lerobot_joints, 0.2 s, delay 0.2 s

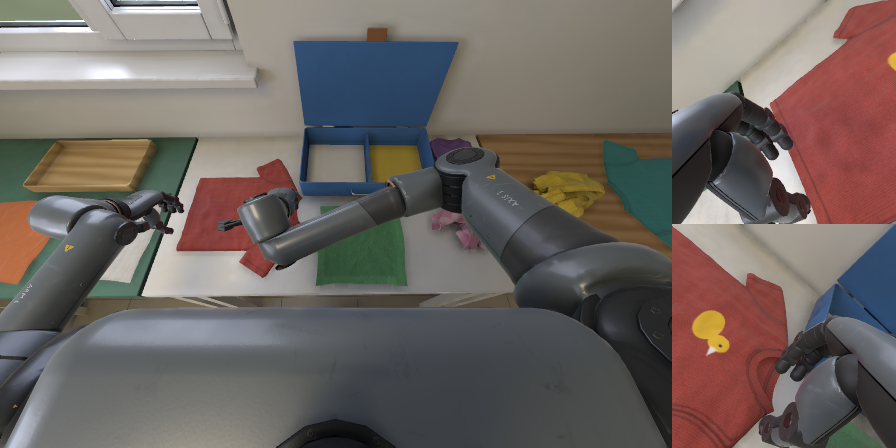R joints 66 16 -93 109 26 -93 111, 410 144 86, 0 -1 -100, 100 2 0, 47, tips 17 17 123, 26 79 124, 6 82 124, -15 79 121. L joints -36 54 14 128 44 -53 16, 403 446 87, 0 0 -100, -100 -1 0, 47, tips 17 -15 124, 26 -78 125, 6 -79 125, -15 -79 121. Torso joints 670. Base. Head 0 63. Camera 113 0 625, 45 0 -89, 0 -100 0
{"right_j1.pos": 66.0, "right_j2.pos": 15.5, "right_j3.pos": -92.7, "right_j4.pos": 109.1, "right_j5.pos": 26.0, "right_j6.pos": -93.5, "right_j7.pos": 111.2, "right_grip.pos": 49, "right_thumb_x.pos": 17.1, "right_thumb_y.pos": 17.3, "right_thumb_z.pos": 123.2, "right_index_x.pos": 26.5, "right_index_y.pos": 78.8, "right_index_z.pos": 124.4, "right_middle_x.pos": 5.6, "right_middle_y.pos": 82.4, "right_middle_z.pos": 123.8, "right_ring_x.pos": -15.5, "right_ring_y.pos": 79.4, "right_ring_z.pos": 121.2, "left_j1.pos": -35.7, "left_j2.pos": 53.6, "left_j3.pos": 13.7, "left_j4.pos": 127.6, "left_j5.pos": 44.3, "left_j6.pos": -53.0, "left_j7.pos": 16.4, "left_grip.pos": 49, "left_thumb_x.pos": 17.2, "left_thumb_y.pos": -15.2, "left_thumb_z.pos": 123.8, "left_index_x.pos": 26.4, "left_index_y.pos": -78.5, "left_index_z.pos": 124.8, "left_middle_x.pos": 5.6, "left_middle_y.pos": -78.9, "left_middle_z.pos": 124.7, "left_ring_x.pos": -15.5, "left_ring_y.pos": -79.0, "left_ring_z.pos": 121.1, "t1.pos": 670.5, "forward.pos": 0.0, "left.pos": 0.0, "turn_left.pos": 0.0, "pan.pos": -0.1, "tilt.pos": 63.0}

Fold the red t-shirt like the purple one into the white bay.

{"right_j1.pos": 64.0, "right_j2.pos": 14.4, "right_j3.pos": -95.3, "right_j4.pos": 105.7, "right_j5.pos": 23.4, "right_j6.pos": -90.8, "right_j7.pos": 112.1, "right_grip.pos": 47, "right_thumb_x.pos": 17.0, "right_thumb_y.pos": 15.7, "right_thumb_z.pos": 123.5, "right_index_x.pos": 26.6, "right_index_y.pos": 77.2, "right_index_z.pos": 124.9, "right_middle_x.pos": 5.6, "right_middle_y.pos": 78.0, "right_middle_z.pos": 124.4, "right_ring_x.pos": -15.6, "right_ring_y.pos": 78.1, "right_ring_z.pos": 121.2, "left_j1.pos": -34.6, "left_j2.pos": 51.7, "left_j3.pos": 9.7, "left_j4.pos": 124.6, "left_j5.pos": 41.0, "left_j6.pos": -50.1, "left_j7.pos": 15.7, "left_grip.pos": 46, "left_thumb_x.pos": 16.2, "left_thumb_y.pos": -16.3, "left_thumb_z.pos": 123.4, "left_index_x.pos": 26.2, "left_index_y.pos": -77.2, "left_index_z.pos": 124.5, "left_middle_x.pos": 5.6, "left_middle_y.pos": -77.2, "left_middle_z.pos": 124.6, "left_ring_x.pos": -15.7, "left_ring_y.pos": -77.8, "left_ring_z.pos": 121.1, "t1.pos": 670.5, "forward.pos": 0.0, "left.pos": 0.0, "turn_left.pos": 0.0, "pan.pos": -0.1, "tilt.pos": 63.0}
